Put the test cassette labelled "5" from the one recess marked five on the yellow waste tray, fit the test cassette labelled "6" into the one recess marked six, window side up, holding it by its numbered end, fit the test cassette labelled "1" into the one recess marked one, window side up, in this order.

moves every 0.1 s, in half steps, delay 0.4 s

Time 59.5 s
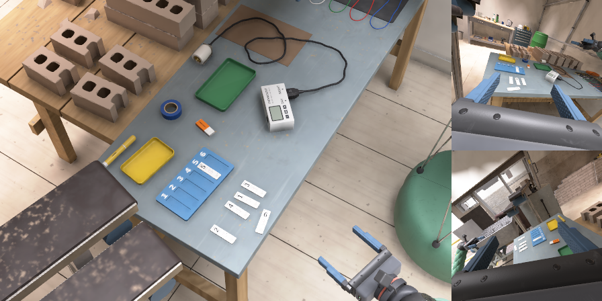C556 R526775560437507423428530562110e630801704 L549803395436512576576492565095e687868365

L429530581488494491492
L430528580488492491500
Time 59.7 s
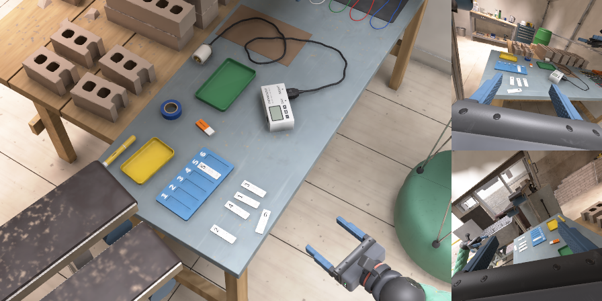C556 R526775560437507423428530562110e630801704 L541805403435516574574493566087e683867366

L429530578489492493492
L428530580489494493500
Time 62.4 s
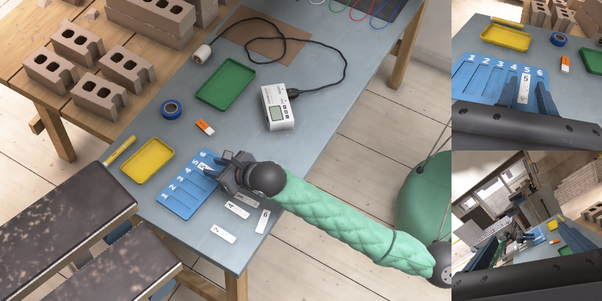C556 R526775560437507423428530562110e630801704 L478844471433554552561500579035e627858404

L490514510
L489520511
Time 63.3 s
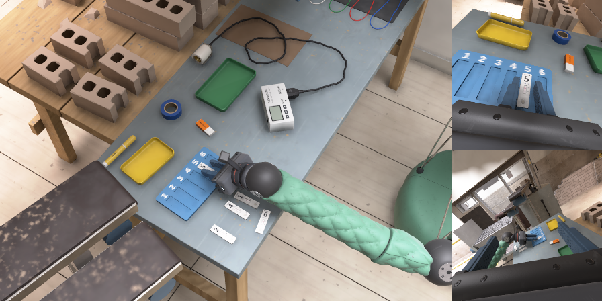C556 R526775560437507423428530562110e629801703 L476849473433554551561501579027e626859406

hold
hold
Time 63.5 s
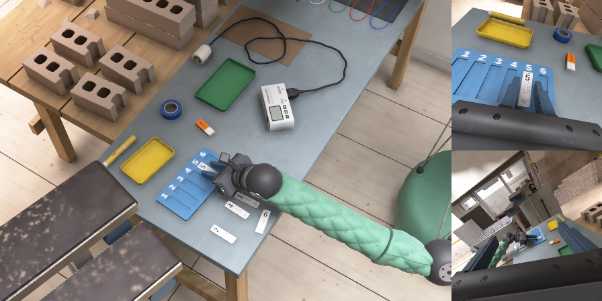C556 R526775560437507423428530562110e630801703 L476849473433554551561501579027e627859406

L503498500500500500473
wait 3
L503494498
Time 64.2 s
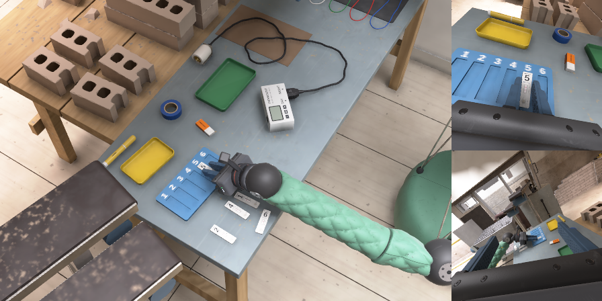C556 R526775560437507423428530562110e630801703 L476849473433554551561500579019e626859406

L496464501
L482454504
L462450507
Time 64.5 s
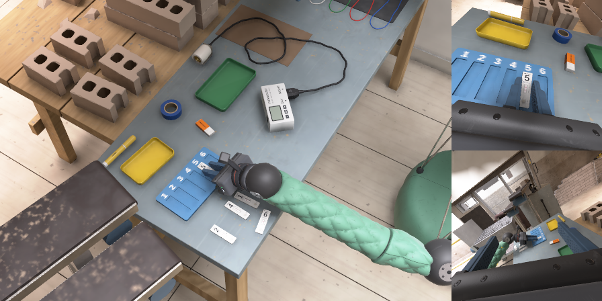C556 R526775560437507423428530562110e630801704 L476849473433554551561500579019e626859406

L436456515e440452553
L411466519
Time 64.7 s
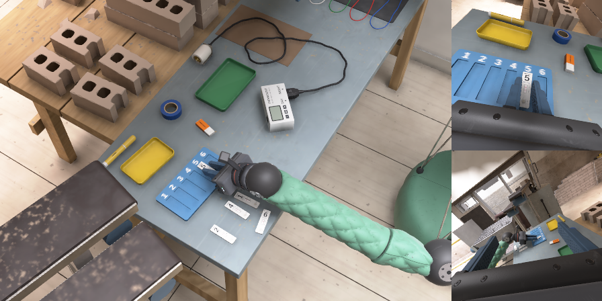C556 R526775560437507423428530562110e630801703 L476848473433554551561500579019e626859406

L399480523
L396490523
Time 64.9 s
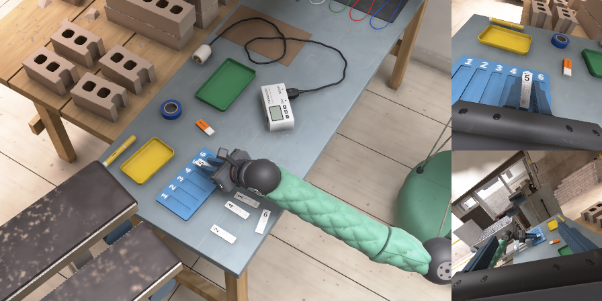C556 R526775560437507423428530562110e630801704 L474844473433554551561501579019e624856406

L402500521
L415508518
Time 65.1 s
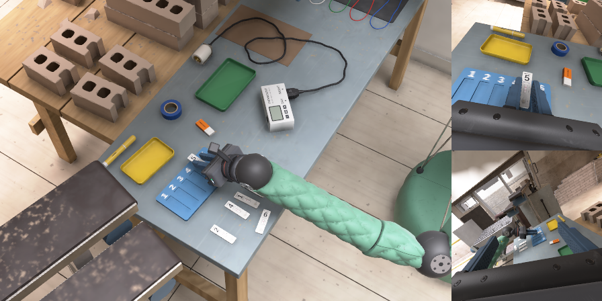C556 R526775560437507423428530562110e630801704 L468839474433554552562500579019e618851410

L430514514
L449524509500498500500
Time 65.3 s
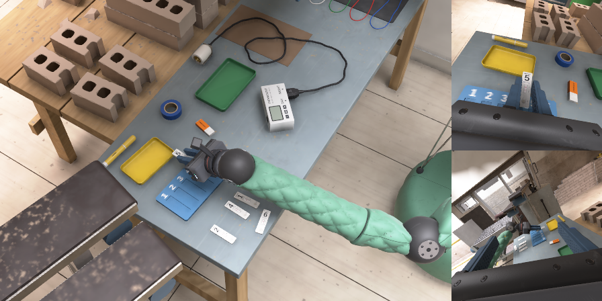C556 R526775560437507423428530562110e629801704 L457837477434554552562500579019e611844418

L469528506
L487526503
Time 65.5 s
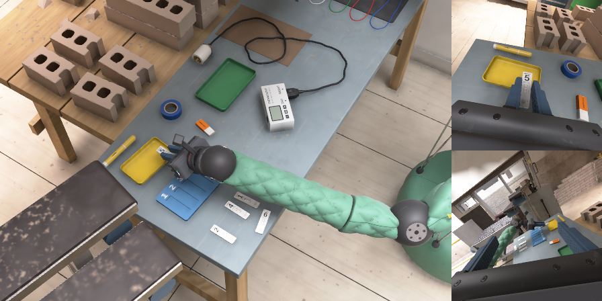C556 R526775560437507423428530562110e629801703 L446838479434554552562500579019e604836426

R505496496 L499518498
hold
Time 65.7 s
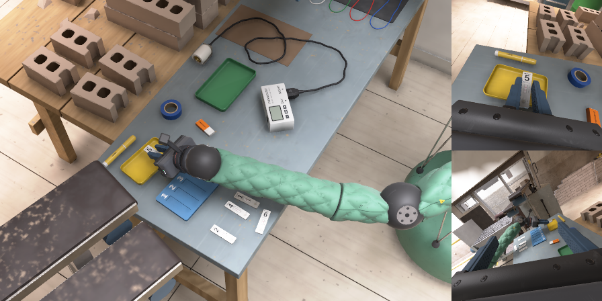C556 R526775560437507423428530562110e629801703 L438839481434554552562500579019e599829433

hold
hold
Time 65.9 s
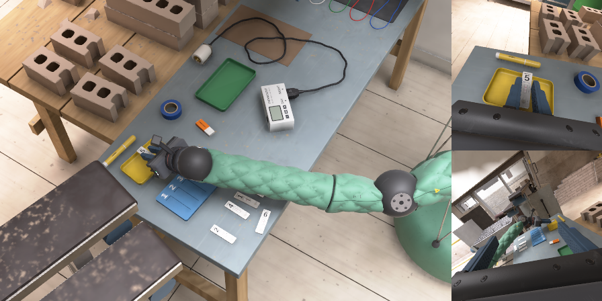C556 R526775560437507423428530562110e629801703 L434843482434554552562500579019e596826439

R503498500 L504504499
L504512499
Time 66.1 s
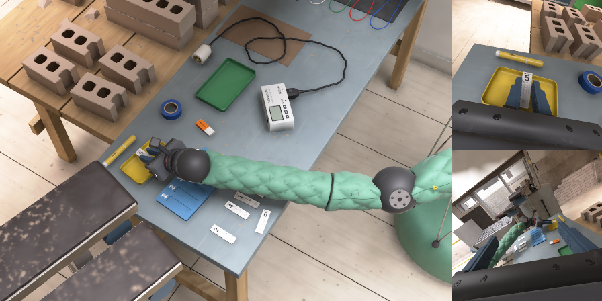C556 R526775560437507423428530562110e629801703 L433845482434554552561500579019e596826440

L503514498
L503512498
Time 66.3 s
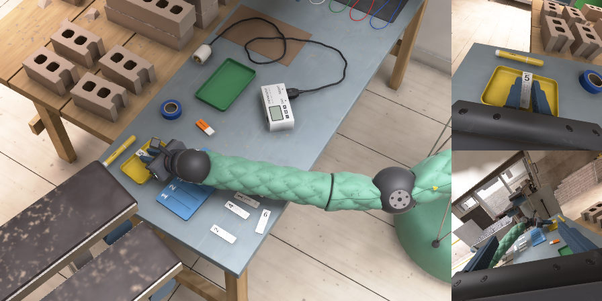C556 R526775560437507423428530562110e629801703 L433845482433554552561500579019e596826440

L504508499
R506496501 L507506499
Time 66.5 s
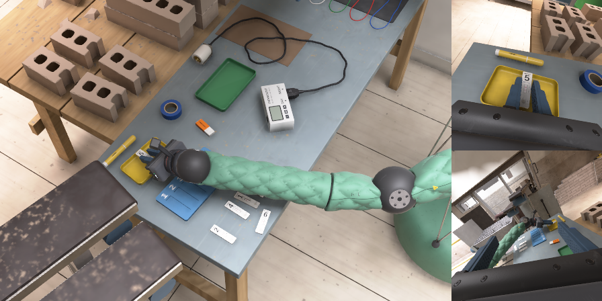C556 R526775560437507423428530562110e629801704 L433847482434554552561500579019e596826440

L506500498
hold
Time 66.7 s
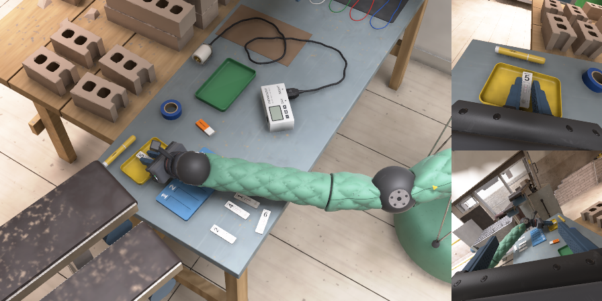C556 R526775560437507423428530562110e629801704 L433848482433554552561500579019e596826441

hold
hold
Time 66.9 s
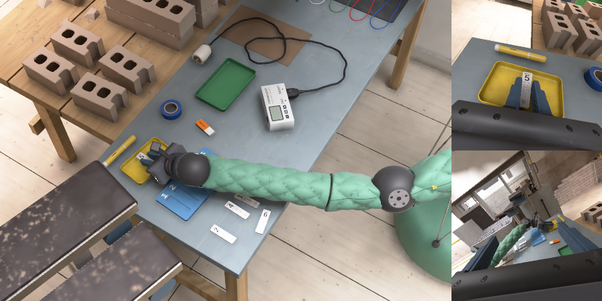C556 R526775560437507423428530562110e629801704 L433850482433554552561500579019e596827441

L504496499500500500510
L504496499500500500507
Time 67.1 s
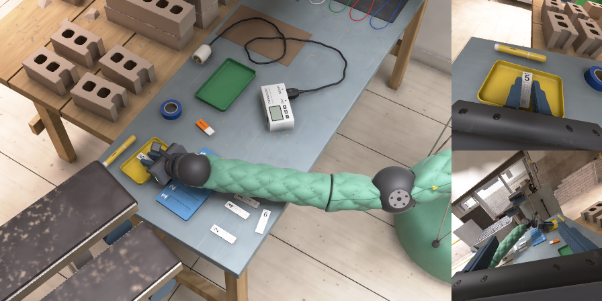C556 R526775560437507423428530562110e629801703 L433850482433554552561500579019e596827441

hold
hold
L506494498
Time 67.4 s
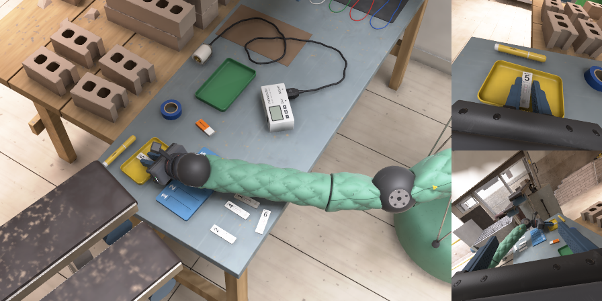C556 R526775560437507423428530562110e629801703 L433850482433554552561500579019e596827441

R504496499
hold
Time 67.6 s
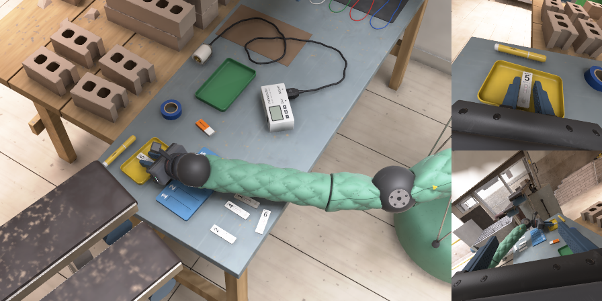C556 R526775560437507423428530562110e629801703 L433850482433554552561500579028e596827441

hold
hold
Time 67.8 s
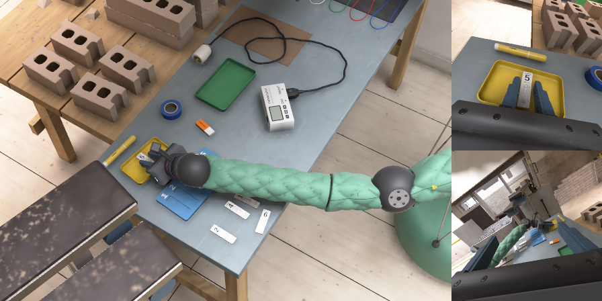C556 R526775560437507423428530562110e629801703 L433850482434554552561500579026e596827441

hold
L504488499
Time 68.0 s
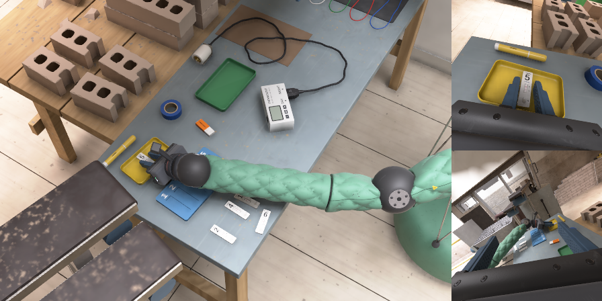C556 R526775560437507423428530562110e629801703 L433850482434554552561500579026e596827441

L506482498
L509470495500502500500
L517464492500506500500
L533456484500514500500
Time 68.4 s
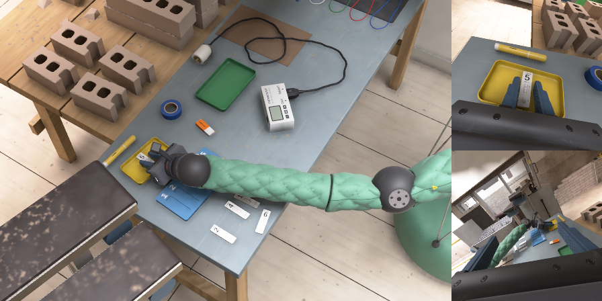C556 R526775560437507423428530562110e629801703 L433850482434554552561500579026e596827441

L554460475499522498500e507506477
L570464463499530498500
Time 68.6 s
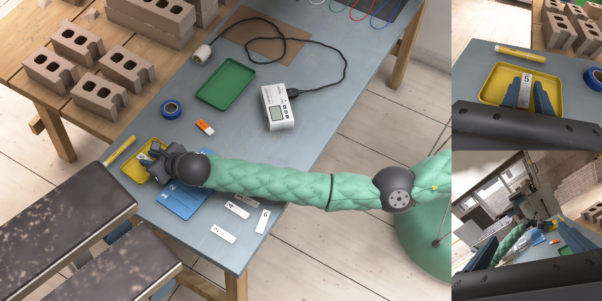C556 R526775560437507423428530562110e629801703 L433849482434554552561500579026e596827441

L579472461499536498503
L585480456498538497500
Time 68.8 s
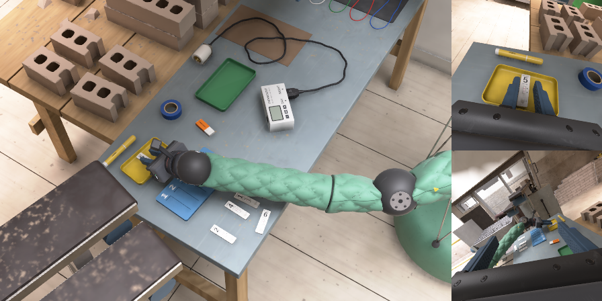C556 R526775560437507423428530562110e629801703 L435845481435554553564500577026e596826439

L588484457498540497500
L591486454498540497500
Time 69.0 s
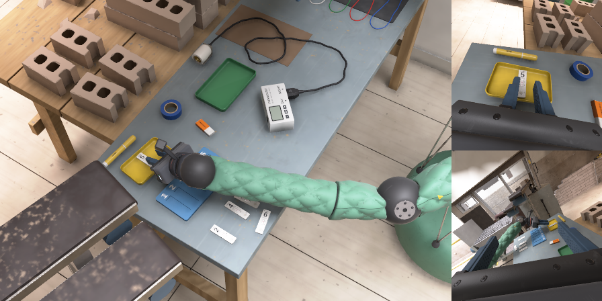C556 R526775560437507423428530562110e629801703 L441841478440555558570500571026e598828434

L591490451496542498500
L591494451496542498500
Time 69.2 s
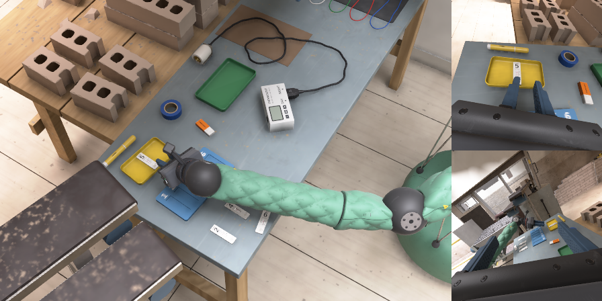C556 R526775560437507423428530562110e630801703 L449839474449556565579500562027e601831428

L591496451498542497500
L590498452498540497503
